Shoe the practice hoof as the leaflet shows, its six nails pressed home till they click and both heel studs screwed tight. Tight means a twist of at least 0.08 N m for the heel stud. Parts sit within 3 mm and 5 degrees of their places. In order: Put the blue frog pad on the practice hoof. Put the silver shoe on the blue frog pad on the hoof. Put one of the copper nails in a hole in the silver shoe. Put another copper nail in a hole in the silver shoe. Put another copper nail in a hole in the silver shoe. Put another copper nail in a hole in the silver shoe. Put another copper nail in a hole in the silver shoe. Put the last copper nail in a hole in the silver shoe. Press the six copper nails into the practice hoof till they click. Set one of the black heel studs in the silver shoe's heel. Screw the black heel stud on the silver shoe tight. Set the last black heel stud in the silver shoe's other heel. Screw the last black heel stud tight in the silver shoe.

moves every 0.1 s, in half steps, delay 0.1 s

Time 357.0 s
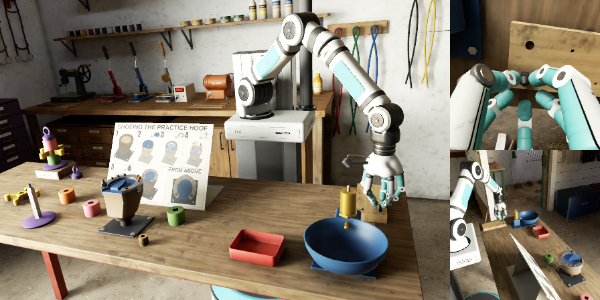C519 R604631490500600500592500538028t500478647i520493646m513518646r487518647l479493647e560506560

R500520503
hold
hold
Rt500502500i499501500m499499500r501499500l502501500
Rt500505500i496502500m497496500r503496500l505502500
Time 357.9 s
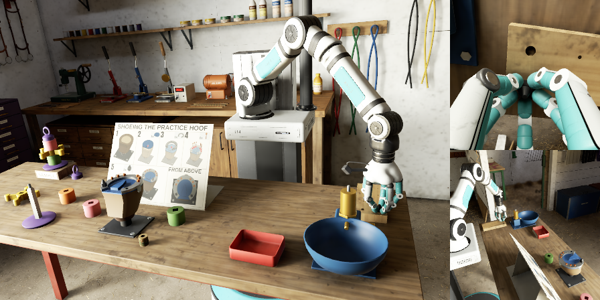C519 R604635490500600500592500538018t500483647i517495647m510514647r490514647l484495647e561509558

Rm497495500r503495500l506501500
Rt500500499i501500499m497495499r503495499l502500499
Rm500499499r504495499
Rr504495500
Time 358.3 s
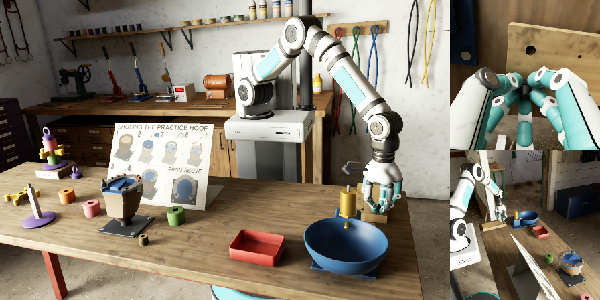C519 R604635490500600500592500538013t500482647i518494647m508510648r493509647l487495648e561509558

Rt500503499i496501498m497496498r502498498l505502498
Rt500507497i492502496m493492495r504494495l509504496
Rt500509495i488503494m491489493r506492492l512505493
Rt500508496
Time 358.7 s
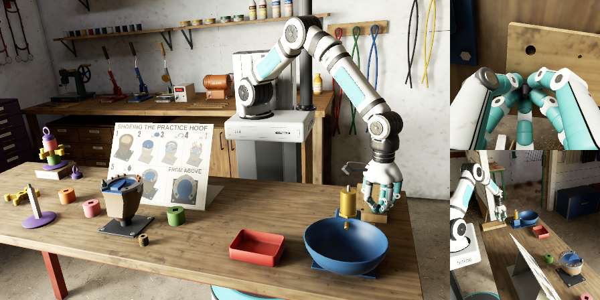C519 R604635490500600500592500538010t500482647i517495646m508509647r494508647l489496647e561509558

Rr506492494l511503494
hold
hold
R498476504
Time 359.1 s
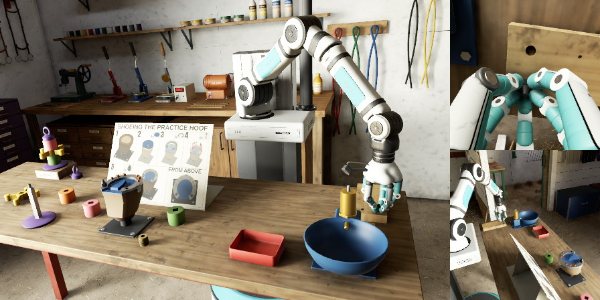C519 R604635490500600500592500538009t500483646i517495646m507509647r495507646l489496646e561509558

R498450504
R497424502
R491408504500498500500
R469398515496496498500
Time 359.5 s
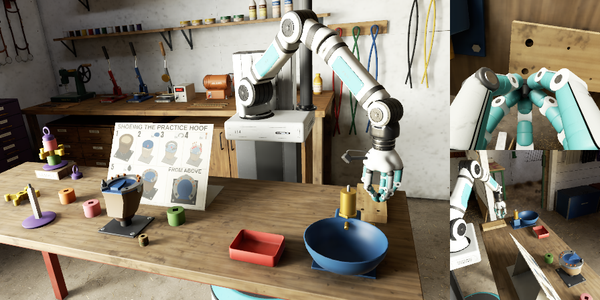C519 R604623490500600499592500538009t500483646i517495646m507509647r495507646l489496646e559504562

R443402526492494496500
R421424534481492491500
R409446538473492487500t500508496i490501495m493489493r505493495
R400460539465494486500
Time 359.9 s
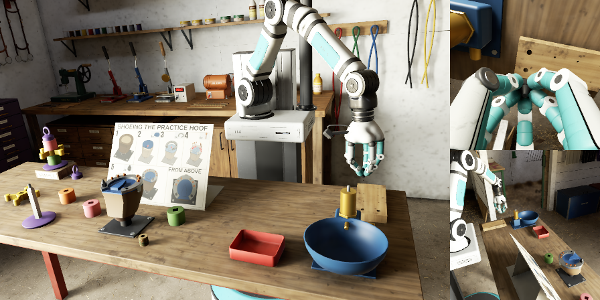C519 R590605496506599489590499543009t500483646i517495646m507509647r494507646l489496646e547489575

R394468541459494487500
R387474541461494493500
R383478539470498499500
R381480533482500506500
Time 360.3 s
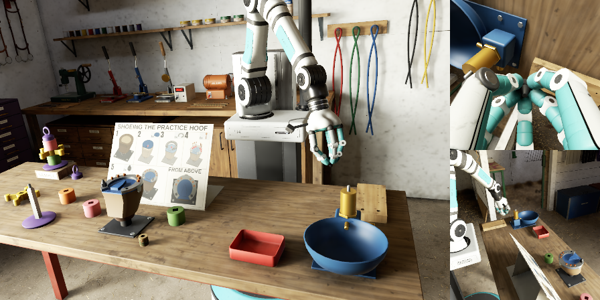C519 R567598503515591462588505546009t500483646i517495646m507509647r494507646l489496646e531477598

R381482529491502511500l512502493
R381484526497504512500
R379486523499506513500
R376488520499506513500r504494496
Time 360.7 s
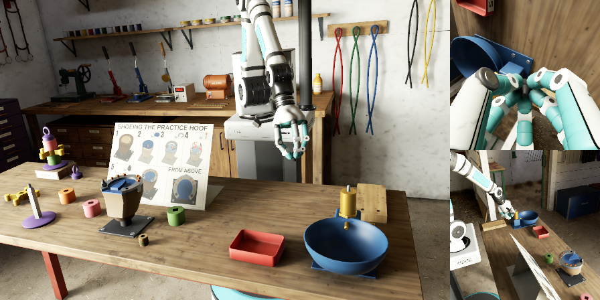C519 R541594509508589455589514544009t500483646i517495646m507509647r494507646l489496646e524475614

R376488515499508516500
R376488512500510514500
R377490510503510515500
R374490506503508515500
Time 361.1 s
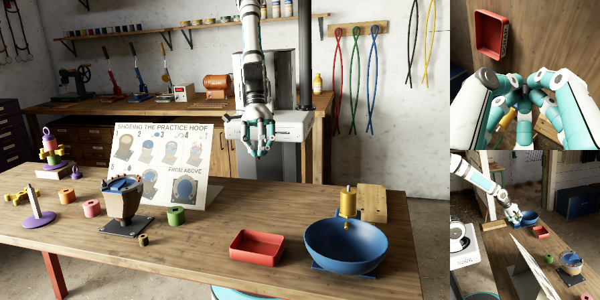C519 R515592512497589454589523539009t500483646i517495646m507509647r494507646l489496646e524475622

R374490502505508514500
R374492499505508514500
R373494495507506513500
R374494492507504513500
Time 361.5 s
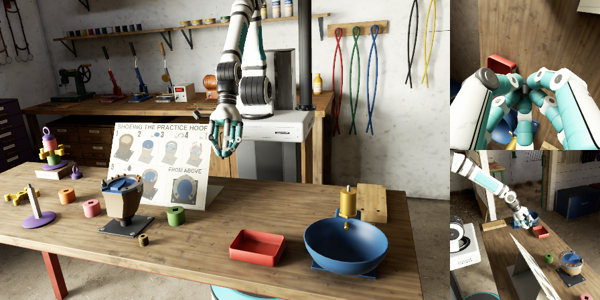C519 R488590513486589457588531536009t500483646i517495646m507509647r494507646l489496646e524475619

R374494489507504513500
R375494486510502510500
R374496482513498508500
R374496479521496502500i489501495r503495497
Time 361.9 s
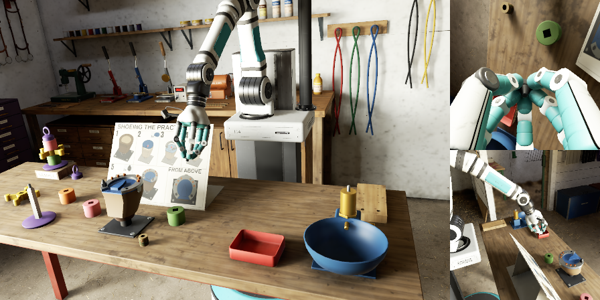C519 R461589510479590463586535537009t500483646i517495646m507509647r494507646l489496646e518475608

R377496475531496492500
R387498473536494484500
R401500475533492481500
R410500478530492483500
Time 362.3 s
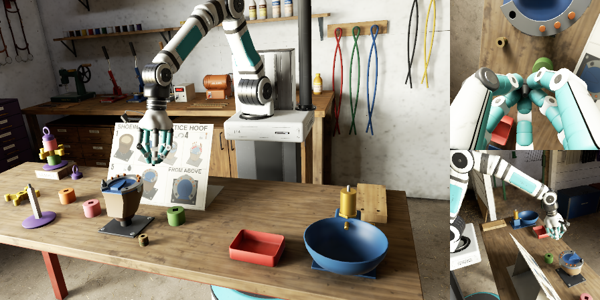C519 R435589505488598483586518547009t500483646i517494646m508509647r494507646l489496646e502482590

R410502478524492485500t500506497i491500496m494491494r502498498l509501495
R409510476518490487500i492500497m495492495r502498499
R433522482510492493500
R469530490503496498500t500508497i491501496m494491494l510502495
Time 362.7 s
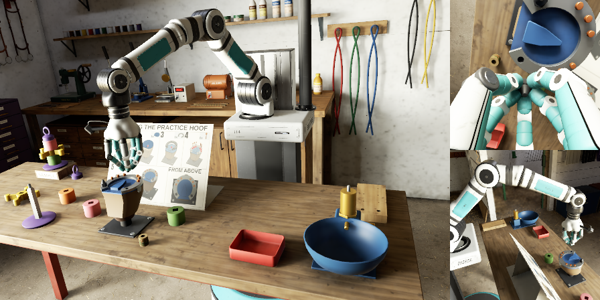C519 R416591501500600500584500554010t500482647i517494647m508509647r494508646l489495646e484497574

R494520499r502497498
R501508502t500507497i492500496m495492495r504496497l508501496
Rt500506497
hold
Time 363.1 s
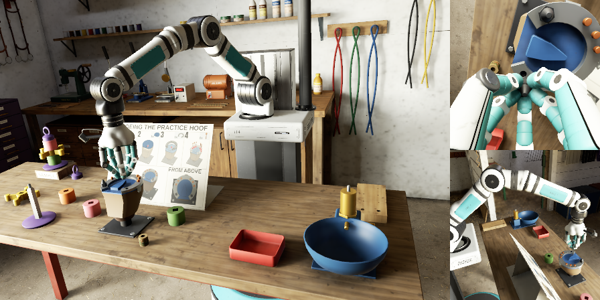C519 R414595500501600501583499555010t500482647i517494647m508509647r494507646l489495647e480501571

Rm494492495
hold
hold
R503498500
hold
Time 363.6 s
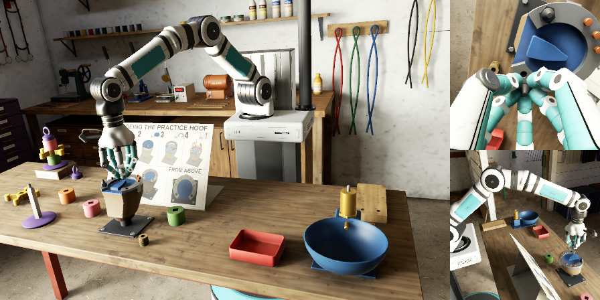C519 R414595500500600500583500555010t500482647i517494647m508508647r494507646l489495647e480501571

hold
hold
R504512502t501508496m494492494l509501495
R504526502498498501500i491501496r504496497
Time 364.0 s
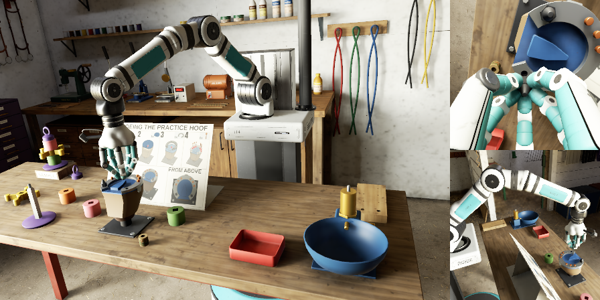C519 R414595500500600500583500555010t500482647i517494647m508508647r494507646l489495647e480501571

R503530500m493491494
R500524500
R501520502
R500514503
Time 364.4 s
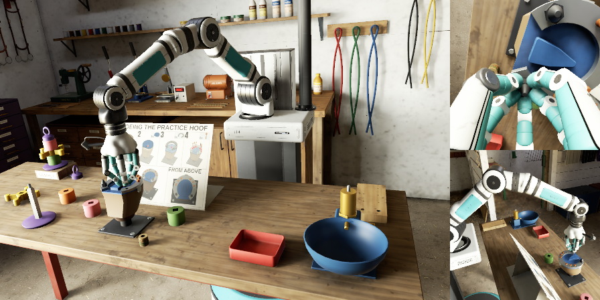C519 R415602500500600500583500556010t500482647i517494647m508508647r494507646l489495647e480503570

hold
Rm493491493r504495496l510501494
Rt501509495i489501495m492490492r505494495l511502493
Rt501510495i488502494m492489492r506493495l512502493
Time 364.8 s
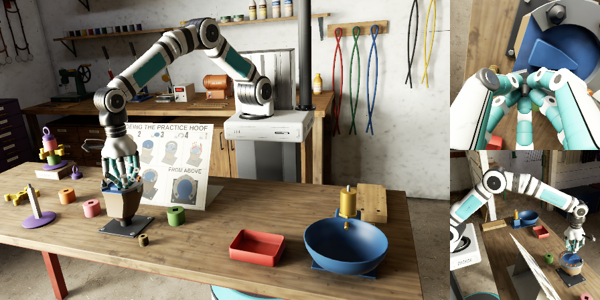C519 R415603500500600500583500556009t500482647i517494647m508508647r494507646l489495646e479503570

R502500503500508500500t501509495m492488492r506493495l513502493
R502500503500544500500t501509495r505493495
R501500502499584498500t501509495
R501500502499602498500
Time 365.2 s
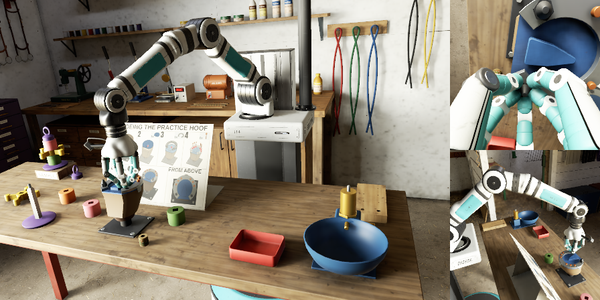C519 R415603500500600500593500536009t500482647i517494647m508508646r495507646l490495646e479503570

R501500502500606500500
R501500502500606500500
R501500502499606498500
R502502503499606498500
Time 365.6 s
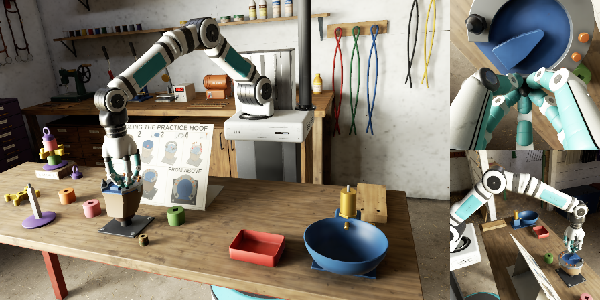C519 R415603500500600499591500459009t500482647i517494647m508508646r495507646l490495646e479503570

R502502503500606500500
R501502502500606500500
R501502502499606498500
R501502502499606498500
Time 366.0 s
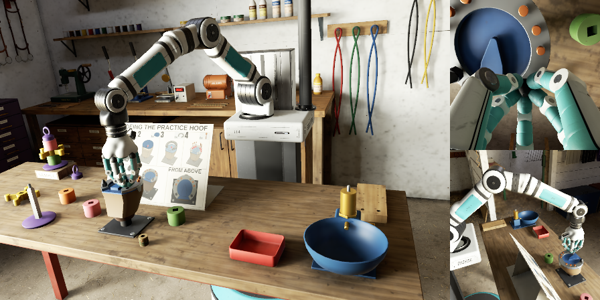C519 R415603500499600499535500406009t500482647i517494646m508508646r495507646l490495646e479503570

R501502502500606500500
R501502502500606500500
R501502502499606498500
R501502502499606498500
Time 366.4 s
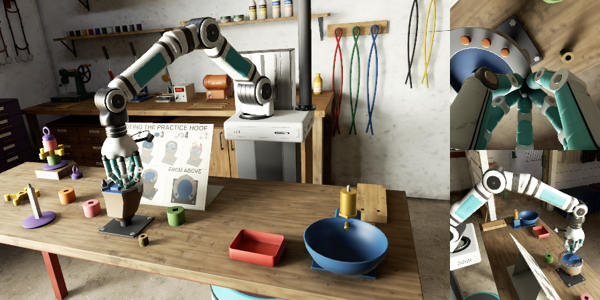C519 R415603500499600500458499409009t500482647i517494646m508508646r495507646l490495646e479503570

R501502502500606500500
R501502502500606500500
R501502502498606501500t501510495i488502494r504494496
R501502502498606501500
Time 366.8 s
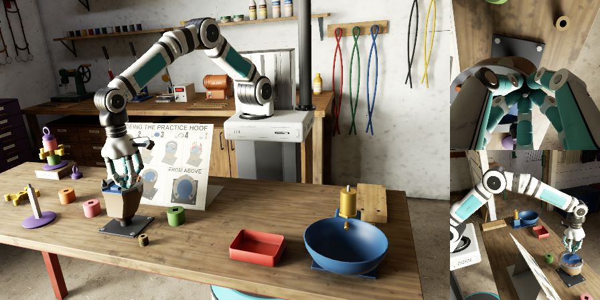C519 R415603500499600500406499466009t500482647i517494646m508508646r495507646l490495646e479503570

R501502502499606498500
R501502502499606498500
R501502502500608500500
R501502502500608500500
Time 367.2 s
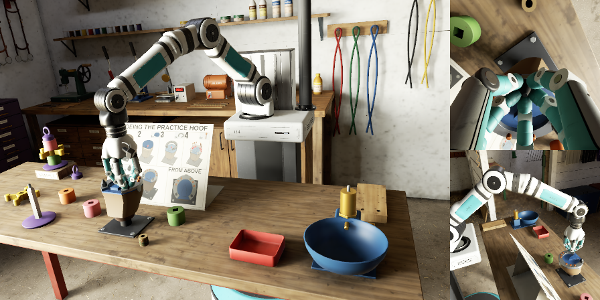C519 R415603500500600500410500543009t500482647i517494646m508508646r495507646l490495646e479503570

R501502502500606500500
R500502503500606500500
R500502503500606500500
R500502503500606500500
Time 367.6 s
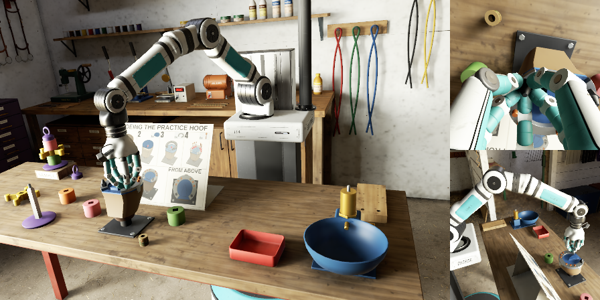C519 R415603500500600500468500595009t500482647i517494646m508508646r495507646l490495646e479503570

R500502503500606500500
R501502502500606500500
R502502503500578500500
R502502503500536500500
